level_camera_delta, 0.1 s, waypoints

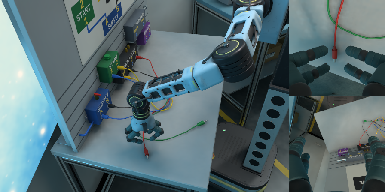R 297 225 1189, 0 100 0, -53 0 -85, 112, tips 19 -66 131, 19 66 131, -19 66 131, -19 -66 131. L -54 786 604, 2 100 -4, 98 -1 22, 26, tips 19 21 109, 19 -21 109, -19 -21 109, -19 21 109. Base. Camera 835, -5 68 73, 100 7 0

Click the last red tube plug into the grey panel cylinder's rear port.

R501500501500500500500 L496508499499501501501t500500500i500500500m500500500r500500500 B500500500
